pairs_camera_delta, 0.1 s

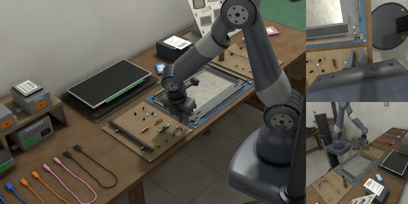R 113 67 1508, 22 66 72, 81 29 -51, 14. Camera 1816, -7 -79 -60

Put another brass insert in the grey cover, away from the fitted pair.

position x=-33 y=+22 z=-24 rotation rx=-6.2 ry=-6.9 rz=-0.1
